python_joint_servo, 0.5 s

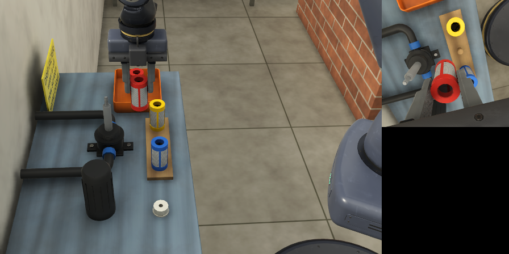R joints -14 45 62 0 72 -104, 595 135 996, 0 0 -100, -88 -47 0, 35. Torso joints 517. Camera 213 832 1569, 27 -71 -65, -92 -39 4
arm.servo_j([-0.245, 0.792, 1.084, 0.002, 1.261, -1.812])
arm.gripper.move(0.035)
torso.move(0.517)

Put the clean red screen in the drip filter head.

arm.servo_j([-0.265, 0.969, 0.657, 0.003, 1.511, -1.792])
arm.gripper.move(0.032)
